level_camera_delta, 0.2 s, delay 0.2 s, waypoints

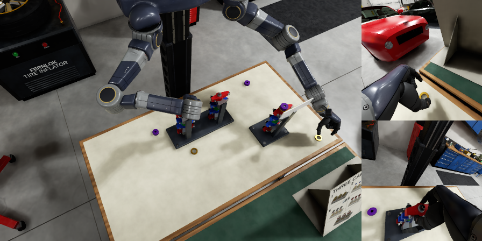R -2 878 550, -15 99 2, 16 0 99, 18, tips 15 23 124, 15 68 126, 7 45 63, -10 43 55, -22 42 51. L 705 1021 502, -2 89 -46, -100 1 5, 32, tips 15 -14 124, 15 -79 125, 6 -43 74, -10 -40 66, -21 -39 60. Base. Camera 1094, -2 87 50, 100 2 0

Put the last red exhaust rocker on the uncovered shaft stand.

R500502500500500500486t501518496i503481495r500500500l500500500 L500501501500500500499t499500500m500500500r500499499l500500500 B501500500
